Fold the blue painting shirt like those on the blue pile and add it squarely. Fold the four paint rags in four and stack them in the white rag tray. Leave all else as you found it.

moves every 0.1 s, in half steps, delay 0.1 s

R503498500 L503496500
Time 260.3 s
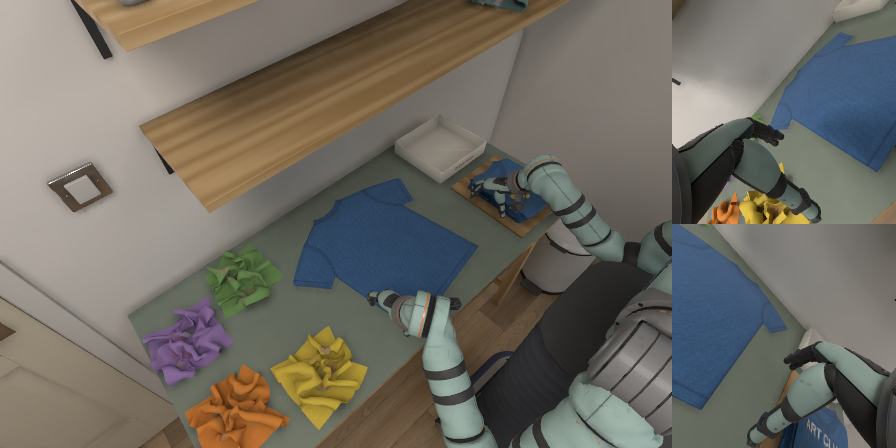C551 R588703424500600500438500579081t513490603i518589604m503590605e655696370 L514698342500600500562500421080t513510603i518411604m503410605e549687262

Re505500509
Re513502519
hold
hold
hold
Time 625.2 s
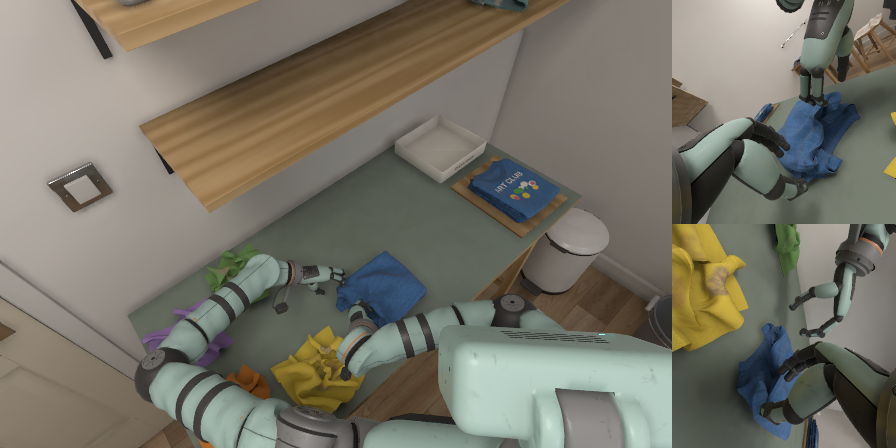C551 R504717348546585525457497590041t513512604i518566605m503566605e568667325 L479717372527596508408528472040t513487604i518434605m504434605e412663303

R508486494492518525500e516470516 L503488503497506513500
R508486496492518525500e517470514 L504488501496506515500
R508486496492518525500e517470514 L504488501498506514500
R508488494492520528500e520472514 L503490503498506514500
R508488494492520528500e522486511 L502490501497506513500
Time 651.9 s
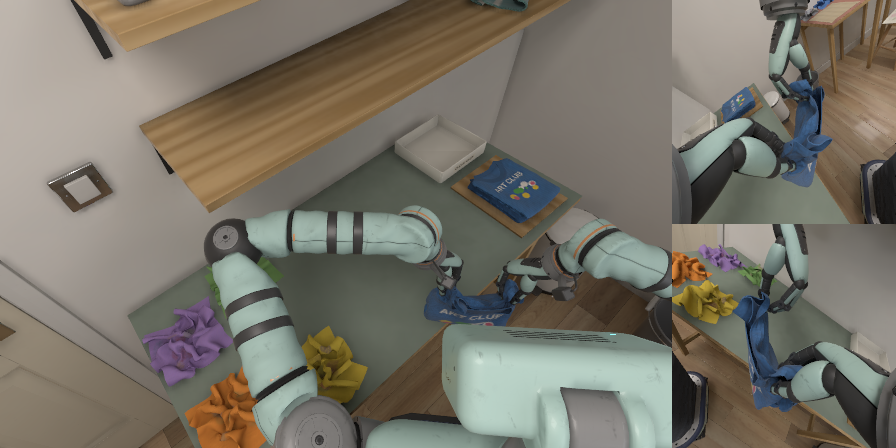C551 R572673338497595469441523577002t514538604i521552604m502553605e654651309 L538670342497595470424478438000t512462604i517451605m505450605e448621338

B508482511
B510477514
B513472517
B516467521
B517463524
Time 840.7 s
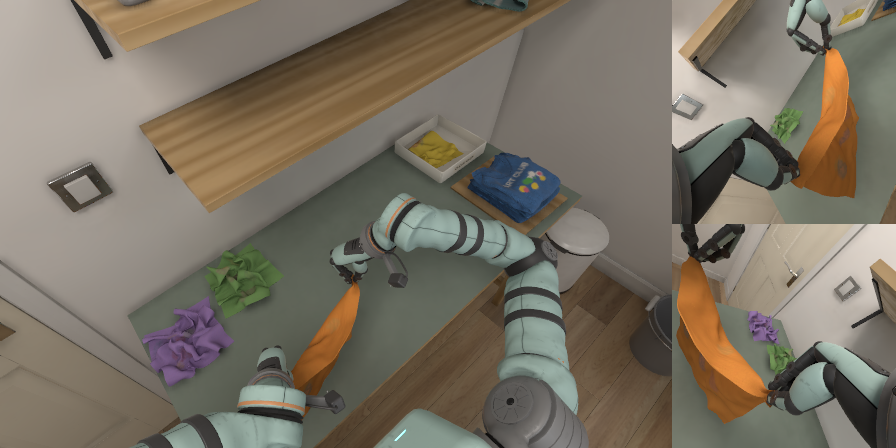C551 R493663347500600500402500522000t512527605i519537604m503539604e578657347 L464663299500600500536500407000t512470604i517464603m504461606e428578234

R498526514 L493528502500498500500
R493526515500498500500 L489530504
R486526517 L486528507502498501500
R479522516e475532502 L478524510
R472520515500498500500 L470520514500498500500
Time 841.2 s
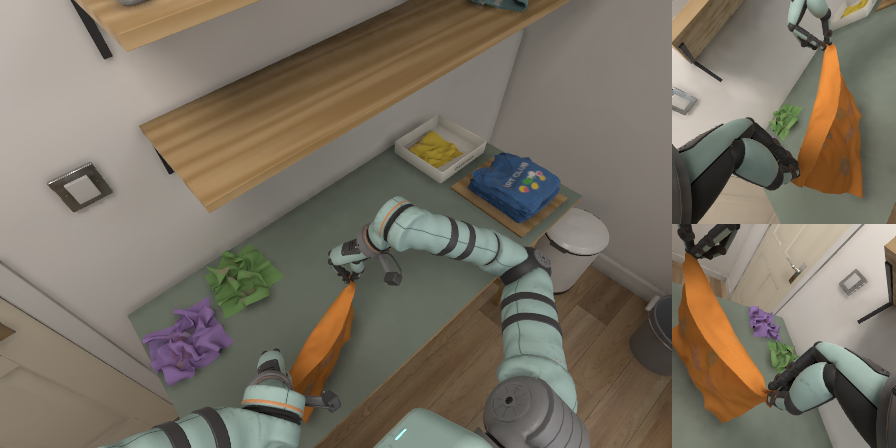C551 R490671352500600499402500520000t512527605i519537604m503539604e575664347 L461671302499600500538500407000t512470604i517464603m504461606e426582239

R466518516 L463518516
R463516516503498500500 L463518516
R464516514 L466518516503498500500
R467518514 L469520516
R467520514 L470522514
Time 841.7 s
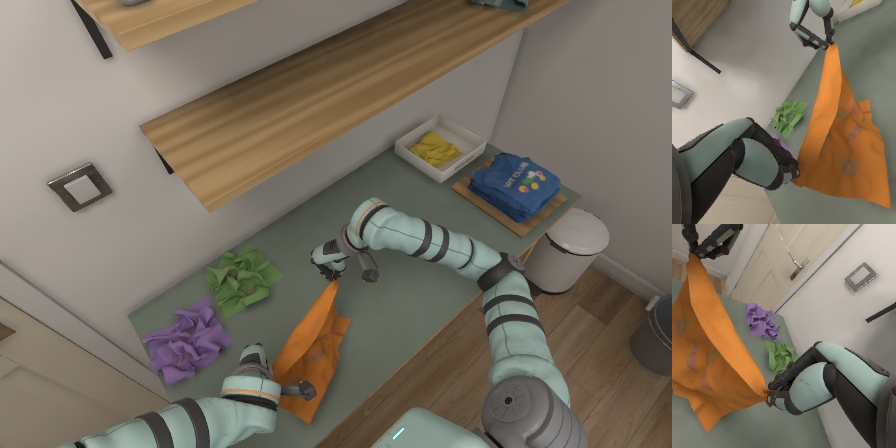C551 R480676357500600500402500519000t512527605i519537604m503539604e566669347 L451677307500600500539500408000t512470604i517464603m504461606e419588242

R470522514 L471522512500500500500
R470522514 L471522512
R470524514e467528493 L471524512
R471524512 L471526512
R471524512 L473524514
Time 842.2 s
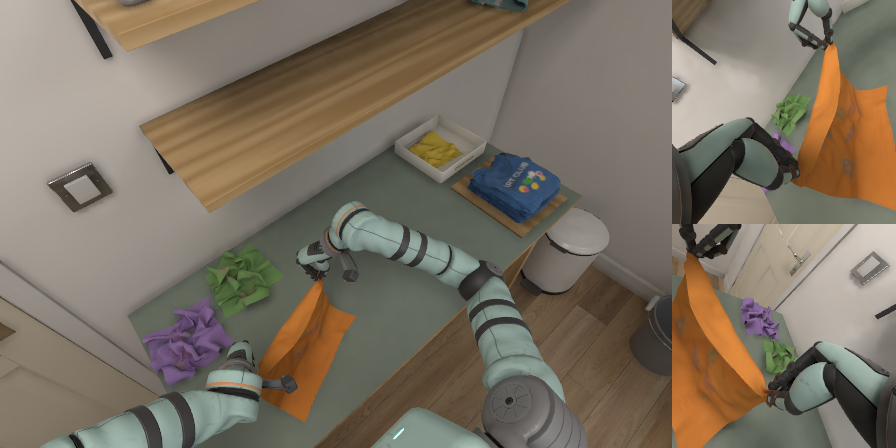C551 R472684362500600500402500519000t512527605i519537604m503539604e557675346 L443685311500600500539500408000t512470604i517464603m504461606e414595244

R473526514 L473524514
R473526514 L473524514
R471526512 L474526512
R473526514 L473526511
R473526514 L471524512
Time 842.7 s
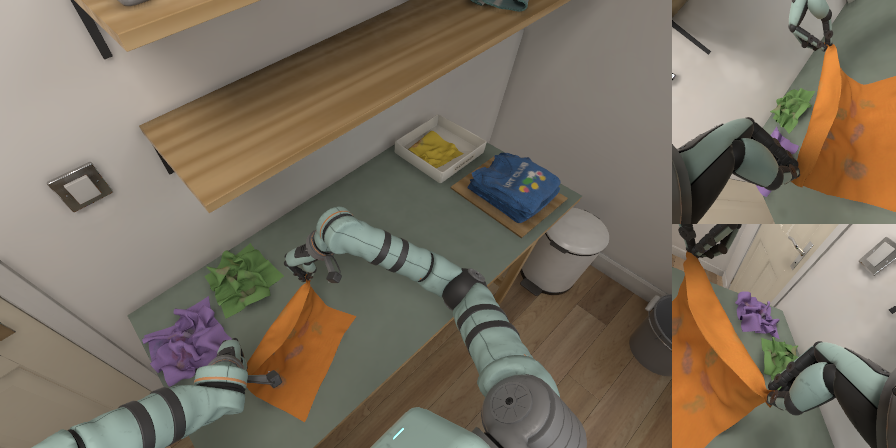C551 R463692366500600500402500519000t512527605i519537604m503539604e550679345 L435692315500600500539500408000t512470604i517464603m504461606e409603246

R474524512 L473524514
R474524512 L474526512
R473526514 L476526513e495522512
R473526514 L476526513e495524512
R474526512 L474526512
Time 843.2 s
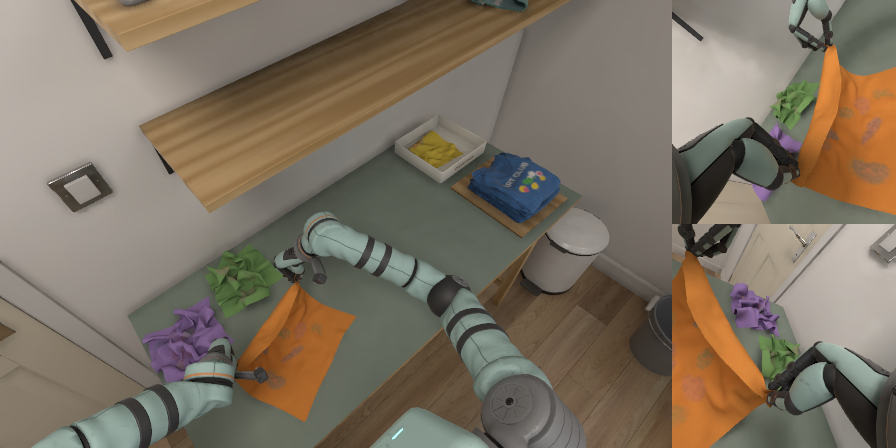C551 R456700370500600500402500519000t512527605i519537604m503539604e542681343 L428700320500600500539500408000t512470604i517464603m504461606e407609248

R478524510 L477524509
R479520509 L479520509
R484516507 L486514507
R491510505 L492510504
R503504497 L501504498
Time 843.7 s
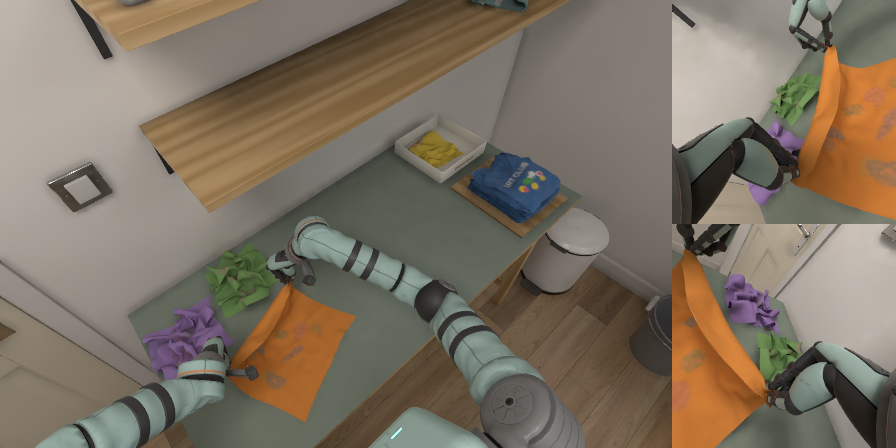C551 R450707373500600500402500519000t512527605i519537604m503539604e537682341 L422706322500600500539500408000t512470604i517464603m504461606e405615249

R513500490 L512500492
R523500485 L523500485
R528500482 L528502482
R530502480 L530504480
R528502482 L530504480
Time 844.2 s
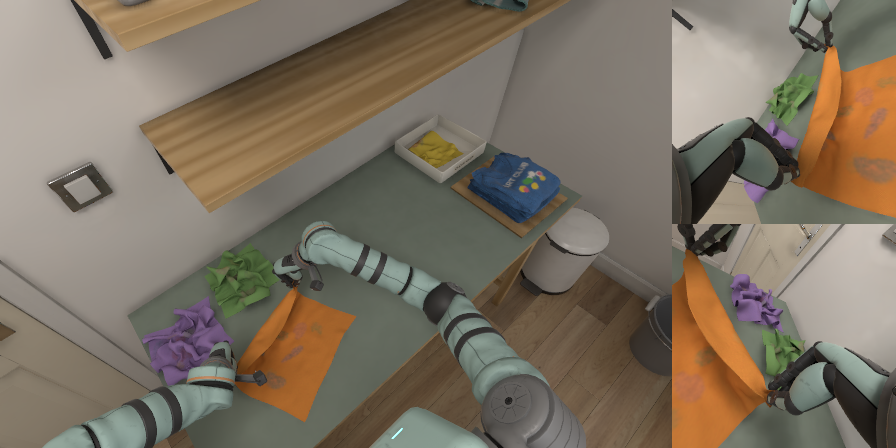C551 R456708370500600501402500519000t512527605i519537604m503539604e544685341 L428708319500600500539500408000t512470604i517464603m504461606e405616250

R523500485e516512493 L523502485
R517500489 L516500490
L509498492
R503498497
hold
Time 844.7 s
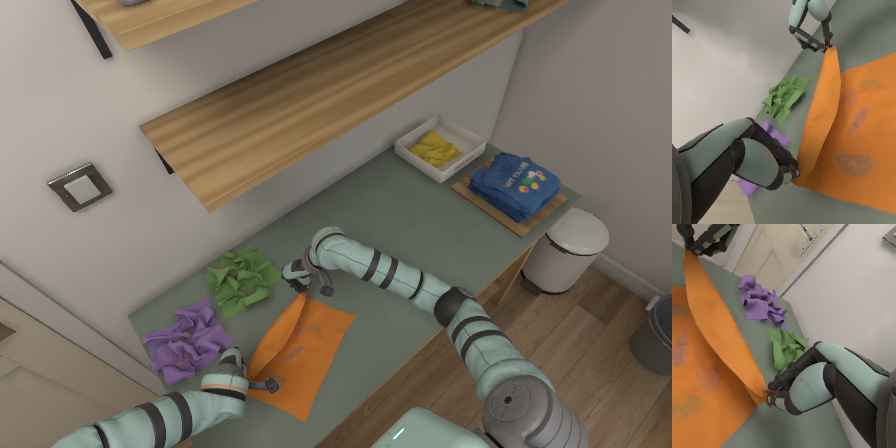C551 R460709368500600500402500519000t512527605i519537604m503539604e548687340 L432708317500600500539500408000t512470604i517464603m504461606e406616251

hold
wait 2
R508498499500498500500 L508498496
R517500499 L518500497500498500500
R525504498500498500500 L529504496
R533508499499498502500 L536506494500498500500e522502524
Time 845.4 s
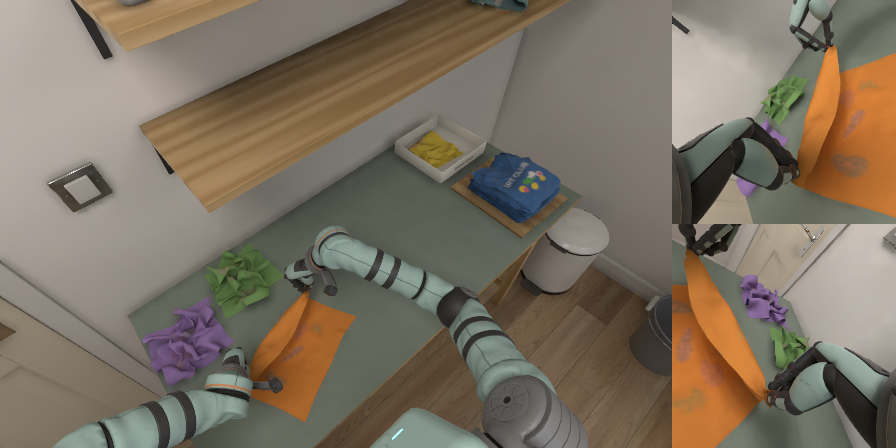C551 R463710368500600500402500518000t512527605i519537604m503539604e551688339 L435709317500600500540500408000t512471604i517464603m504461606e407616253

R537510497499496502500 L540510492500496500500e522508526
R539514494500496500500 L543512489e524514528
R538516492501496498500 L543516486500496500500
R534514487 L540514487
R533518483 L538518482
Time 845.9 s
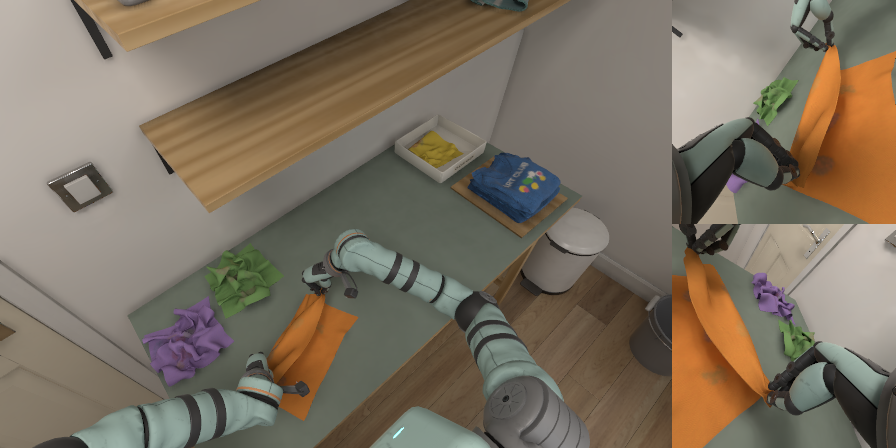C551 R473714367500600500401500515000t512527605i519537604m503539604e561691337 L447713315500600500543500410000t512470604i517464603m504461606e413619260

R533520483 L535520480
R530524480 L534526479
R527524481 L530528480
R523524485 L524528484
R517524489 L520526485
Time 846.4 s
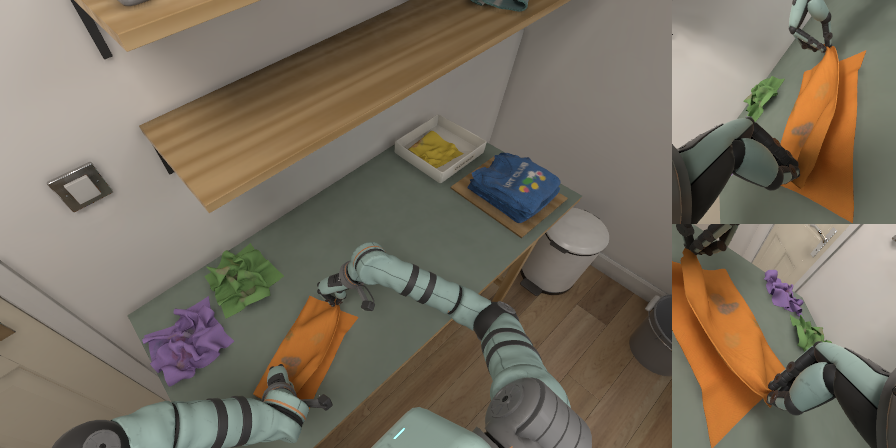C551 R481721363500600500401500515000t512527605i519537604m503539604e569694332 L456721310500600500543500410000t512471604i517464603m504461606e417626265

R512520492 L513522490
R508514494 L508516494
R504506495 L504506495
hold
L500498497
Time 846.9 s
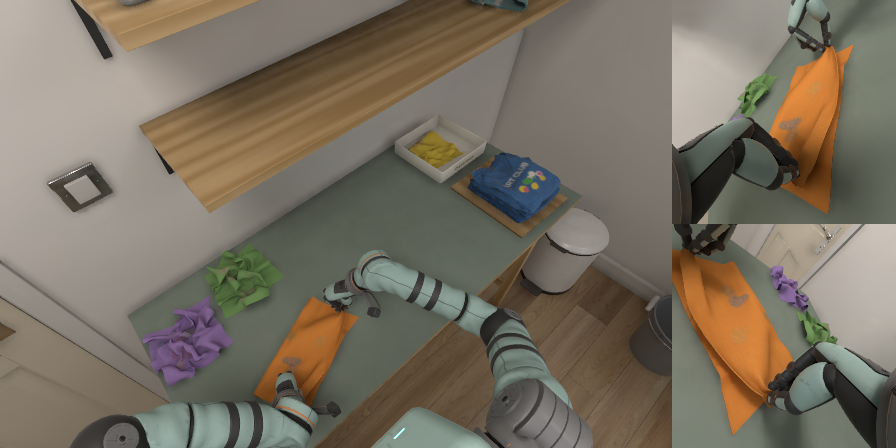C551 R483725362500600500401500515000t512527605i519537604m503539604e571696330 L458725309500600500543500410000t512471604i517464603m504461606e419630267

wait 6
R500500497 L500500497
R500504497 L498504499
R500508497 L498510499e505508504
R500512497 L500514497
R500514497e493514489 L500514497
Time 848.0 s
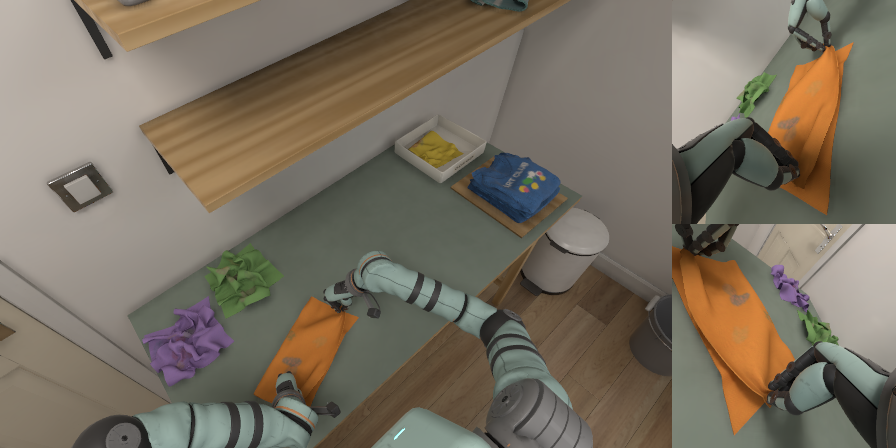C551 R483727362500600500401500515000t512527605i519537604m503539604e571697329 L458727310500600500543500410000t512471604i517464603m504461606e419632268

R501514496 L498514499
R501512496 L498512499
R498506496 L498508499
hold
R500500497
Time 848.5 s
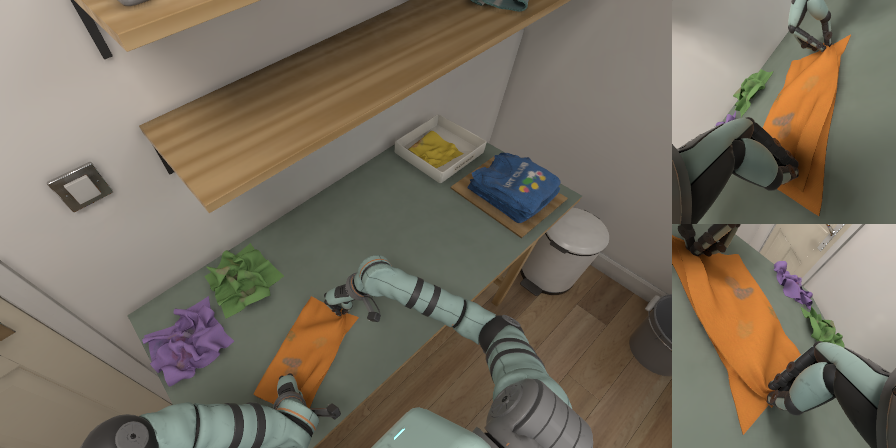C551 R483730362500600500401500515000t512527604i519537604m503539604e571699328 L458731310500600500543500410000t511470604i517464603m504464604e419634268

hold
R498500499
Ri498495498 L500500497m500501499
R503500497t502507498i499501500m500504501 L501500496t503496498i500498500m499495500
R505500497t501497499i499514502m500513501 L502500494t502505500i501485503m499489500
R507500498t501490500i500524503m500522502 L502500491t502512501i501481502m500480502
R507500498t501488500i499519500m500519500 L502500491t502514502i501478502m500481501
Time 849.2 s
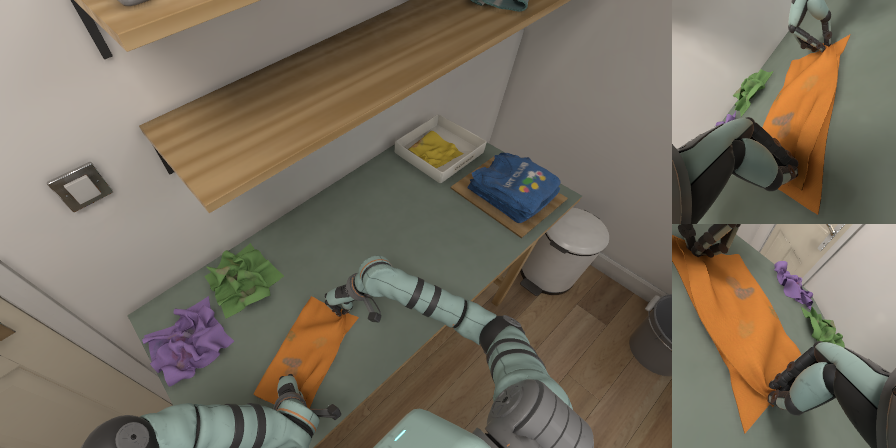C551 R484731361500600500401500515003t512528603i518542605m503546604e572699328 L458731309500600500543500410000t512470603i517460605m503457604e419634268

R507500498t501488501i499522499m500516500 L502502491t501514502i501477500m500486501
R505500497t501492500i498517498m500511499 L501502493t501512501i501479498m500492500
R505500497t500494500i498514498m501508500 L501500493t500510500i501484497m500495500
R507498498t500496500i499508499 L502500491t500510501m500495500
R508498496t500500501i500505501m500505501 L502500491i500502501
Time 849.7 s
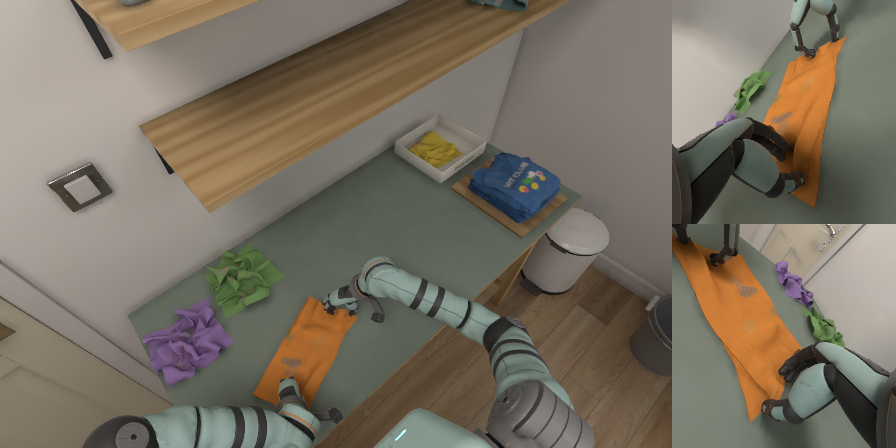C551 R486731361500600500401500515039t513515604i516568603m504565604e573699327 L459731308500600500543500410034t513483604i518432603m503440605e419635268

R508498496t500507500i501496502m500500501 L503500490t500497500i499502502m500500501
R507498495t500513499i501491502m500496501 L503502490t500490499i499506502m500503500
R507498495t501513498i501490500m500494500 L503502490t501487498i500506501m500505499e493514496
R507500498 L502502491i500506500e485520493
R507498498t500506498i500494499m500496499 L501500493t501491498m500504499e485516493
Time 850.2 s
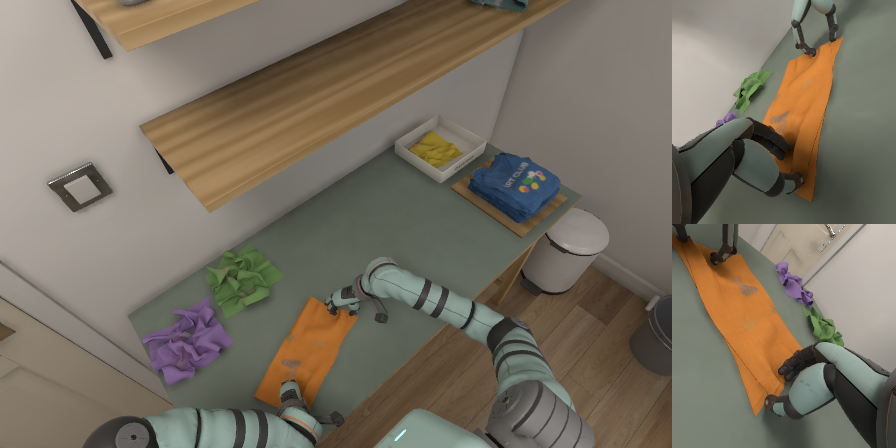C551 R488731361500600500401500515025t513526603i517563605m504564605e575699326 L459731306500600500543500410024t513475603i518437605m503441605e418637267

R507492498t500502500m500497500 L504494493t500496500m500503500e493506496
R507486498t499499500i500498500 L504486493t499501500i500502500
R508478496t500497502i500501501 L502478491t499503501
R508470494t499488502i500502501m500501501 L503472490t499512502i500500501m500495501
R505474494 L503474490m500495501
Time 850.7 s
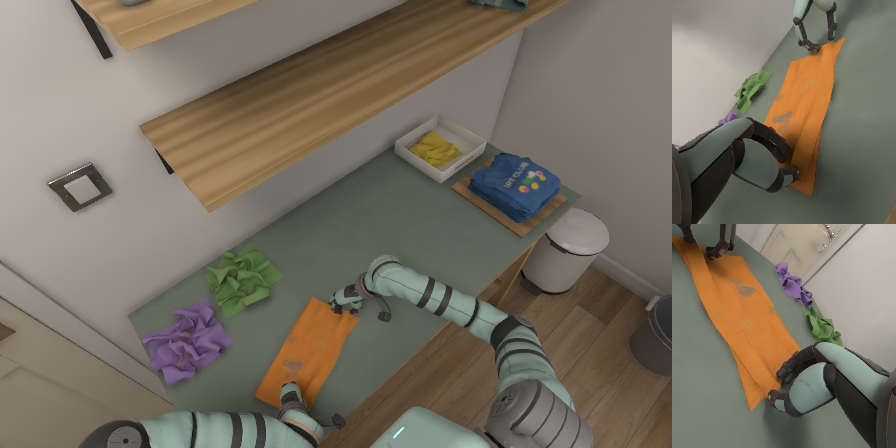C551 R490728361500600500401500515021t513527603i517560605m504561604e577697328 L460728305500600500543500410018t513472603i518439605m503444604e417635266

R504480498 L501482493
L500490497
hold
hold
hold
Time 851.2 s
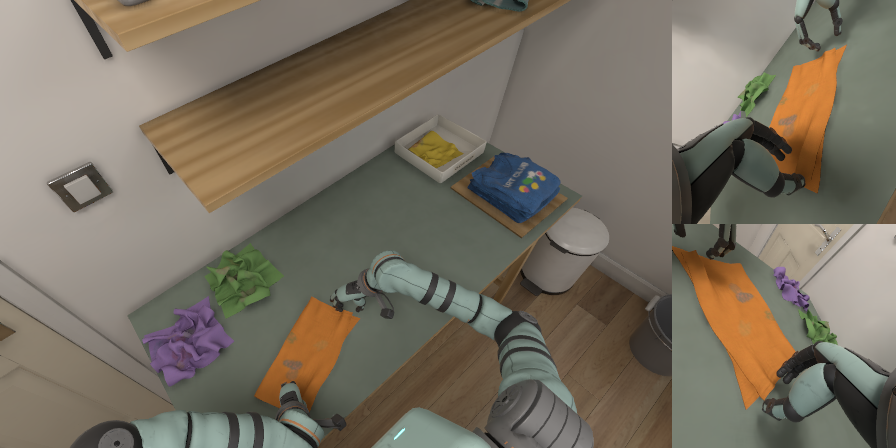C551 R490725361500600500401500515032t512517605i517561605m504562605e578695328 L460725304500600500543500410030t512482605i518439606m503439605e416633266

R496490486500506500500t500497500i500504500m500503500 L495492496500506500500t500499500i500502500m500501500
R491484477500512500500 L490488497500512500500
R486480467500516500500 L481484497500520500500i500501500
R481476458500522500500 L476482498500526500500t500499500m500501500
R479474451500526500500e484514491 L474480499500532500500
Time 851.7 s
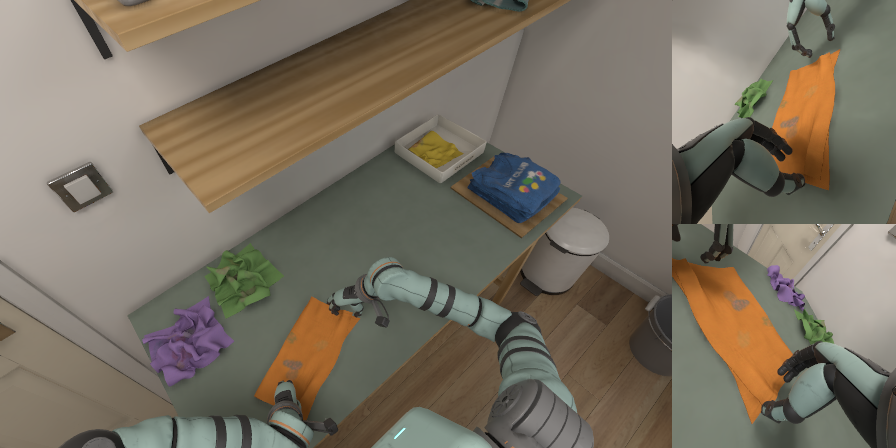C551 R488721354500600500404500527038t512514605i517565605m504565605e578696328 L457722304500600500530500404028t513481605i518441606m503440605e411630261

R477474447500530500500 L473480501501536498500
R475478445500530500500 L472482502501536498500e468476463
R476482448500530500500 L472484502500534500500e479474469
R476486448500532500500 L475486505500534500500e483476473
R476488448500532500500 L479488506500536500500
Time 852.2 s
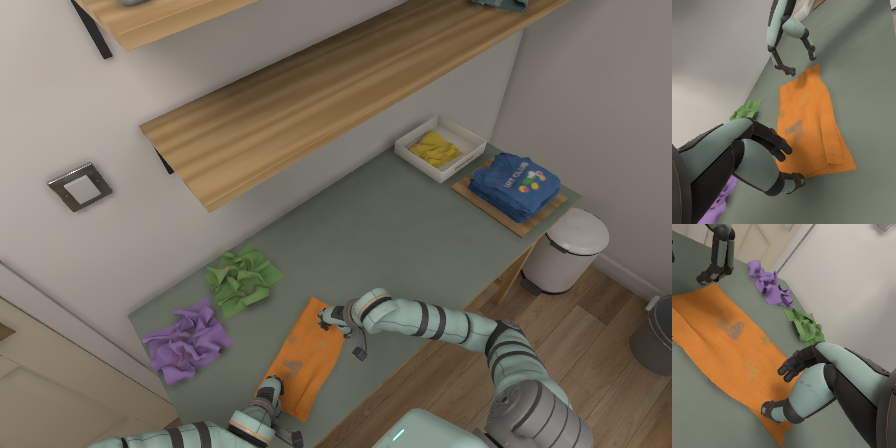C551 R481716340500600501416500554038t512514605i517565605m504565605e569701325 L449718305500600500496500400027t513481605i518441606m503441605e404623252

R477496449499530502500 L481492507500536500500
R477498452499530502500 L481494510500536500500
R480500452499530502500 L484496513498536499500
R480502452500530503500 L484498516497534495500
R479504454500532503500 L485500518497534495500
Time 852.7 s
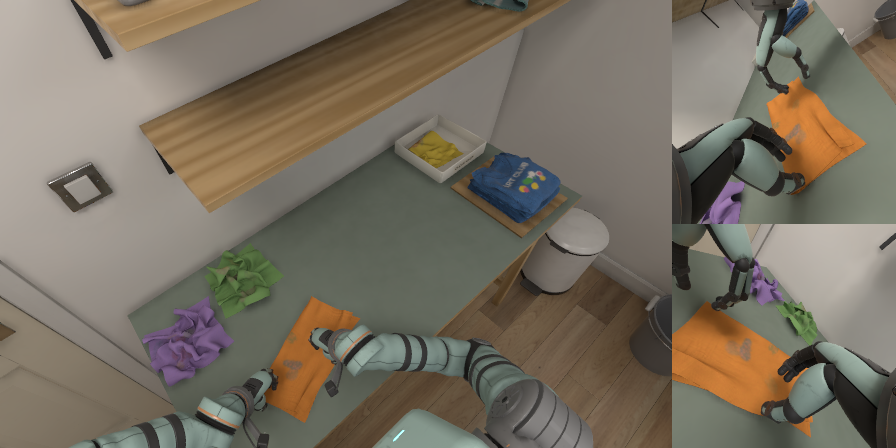C551 R475717327498600500435499576038t512514605i517565605m504565605e556710316 L444717308501600499462499407027t513481605i518441606m503441605e404618250

R479504454499532502500 L483502520497534495500
R479506454499530502500 L483502520497534495500
R477510452502530501500 L485504518497536495500
R475510453502530501500e451518438 L486508517497536495500
R472512453500530503500e454512440 L488510514495534496500
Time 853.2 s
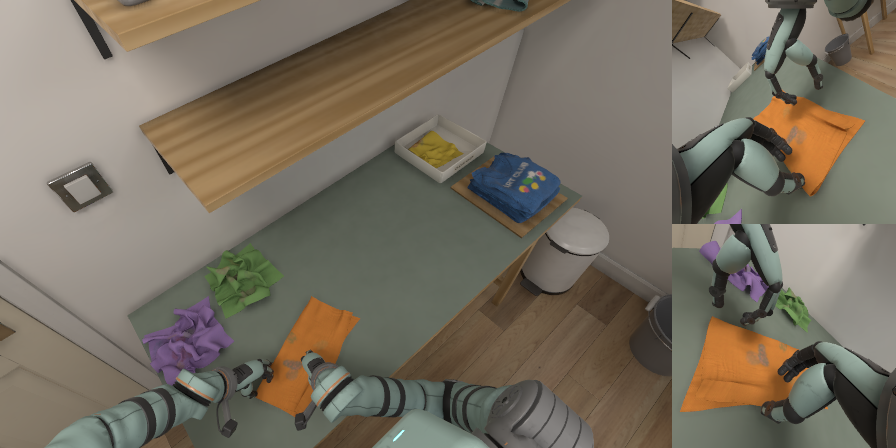C551 R469719314497600501460498592038t512514605i517565605m504565605e541718297 L439719314505600495433499426027t513481605i518441606m503441605e409619256

R470514454499524502500e460506448 L492512509497530497500
R471516457500516500500 L498512506498526496500
R474518463 L503516505498518496500
R479516472 L508518506498510499500
R489508485499500502500 L509512502
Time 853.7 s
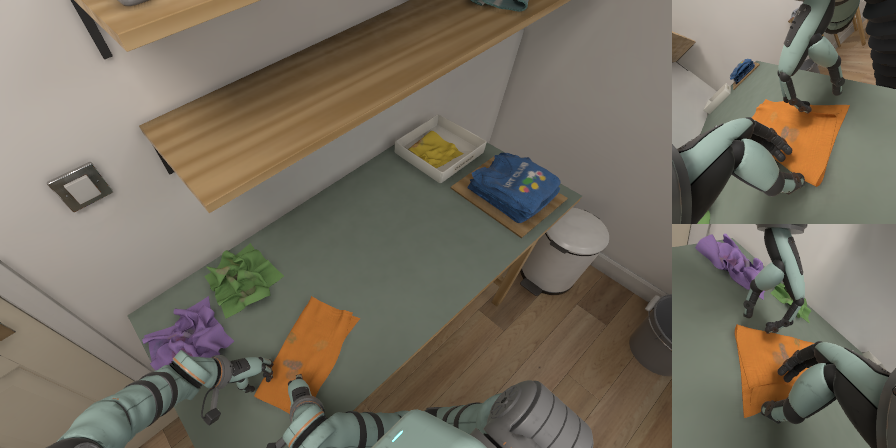C551 R461724304497600501473498596038t512514605i517565605m504565605e534718288 L439724316506599491419500442027t513481605i518441606m503441605e412626261

hold
hold
hold
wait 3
R502498501 L502496501
hold
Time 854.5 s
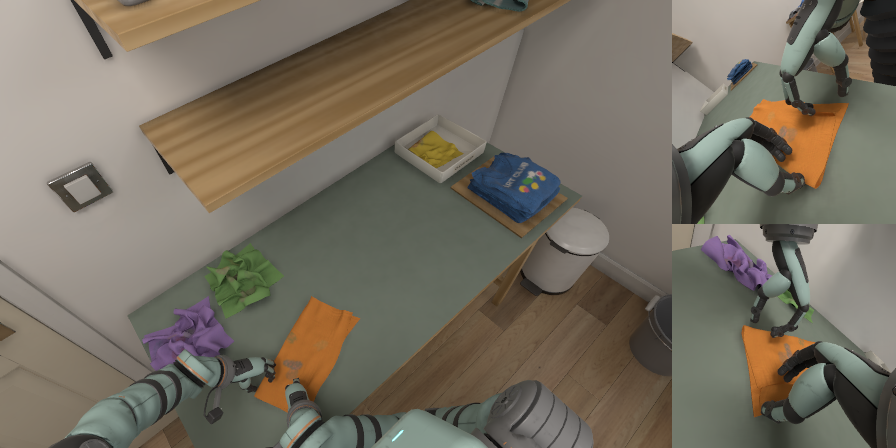C551 R461725303496600501473498596038t512514605i517565605m504565605e534718288 L439725316506599491419500442027t513481605i518441606m503441605e412626261

L503498500
hold
hold
R503502500 L504500495
R504506501 L505504494
R504510501 L507510495
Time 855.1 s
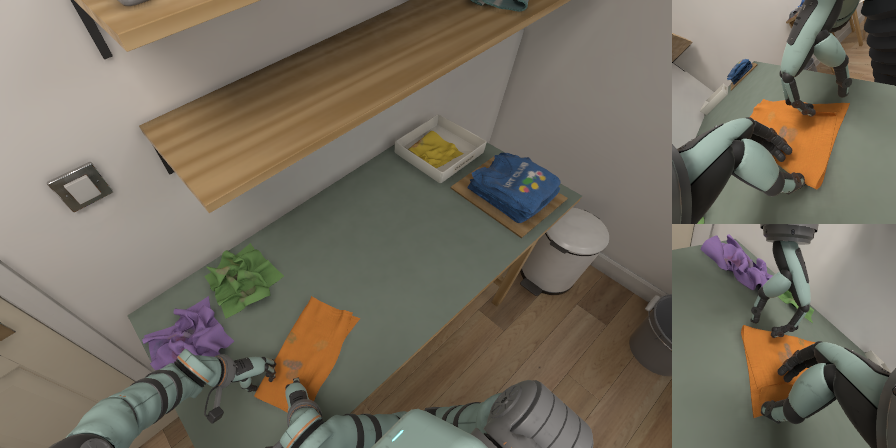C551 R461726304496600501473498596038t512514605i517565605m504565605e535718288 L439725316506599491419500442027t513481605i518441606m503441605e412627261

R504514501 L508514494
R503518500 L507516495
R501516498 L504516498
R501512498e504498517 L501514498
R501508498e504498517 L500510497
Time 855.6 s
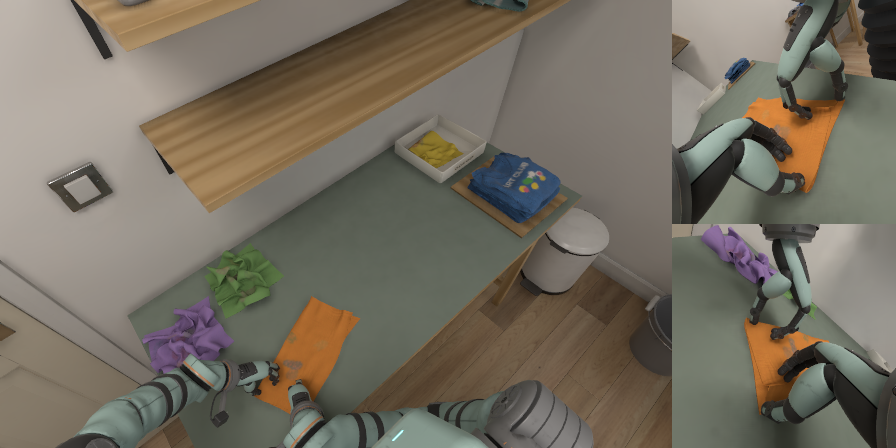C551 R462730304496600501473498596038t512514605i517565605m504565605e537718292 L441730316506599491419500442027t513481605i518441606m503441605e412631262

hold
R501504498t500499500m499501500
hold
hold
R502504501t501503500i500497500m500498500 L503504500t500497500i500504500m500502501
R500504506t500505500i500495500m500496500 L506504502t500495500i500506500m500504501
